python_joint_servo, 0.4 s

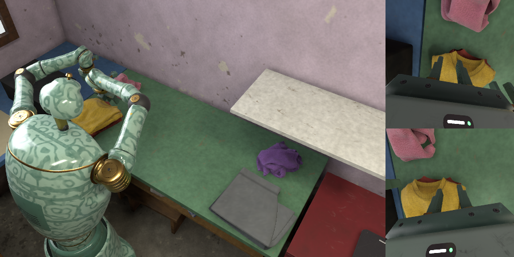R joints 122 -13 -96 75 -124 98 53, 530 152 131, 38 5 -93, 10 -99 -1, 35. L joints 109 55 -81 97 -129 118 3, 566 305 124, 9 -3 -100, 1 -100 3, 32. Torso joints 185. Base. Camera -370 -891 1296, 59 37 -72, 53 -85 0
right.servo_j([2.126, -0.227, -1.674, 1.305, -2.170, 1.703, 0.933])
right.gripper.move(0.035)
left.servo_j([1.895, 0.964, -1.412, 1.700, -2.249, 2.064, 0.051])
left.gripper.move(0.032)
torso.move(0.185)
base.move(0.000, 0.000, 0.000)

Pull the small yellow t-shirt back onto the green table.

right.servo_j([2.039, -0.294, -1.734, 1.194, -2.259, 1.633, 1.064])
right.gripper.move(0.032)
left.servo_j([1.817, 0.981, -1.396, 1.721, -2.248, 1.966, 0.065])
